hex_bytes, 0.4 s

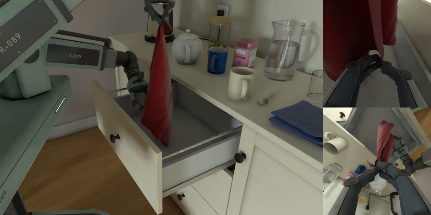R 2 147 824, 19 95 24, -96 13 24, 0, tips 0 -4 146, 12 7 148, -12 11 146. L -60 502 865, 34 57 -75, -91 0 -41, 0, tips 0 7 147, 12 -4 148, -12 -4 148. Camera 1225, 0 50 87, 100 0 0

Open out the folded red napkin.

9A266B7B475878E783FFF8008008008008008008008008008D77F74CC8416917DAFFB800800800800800800800800800
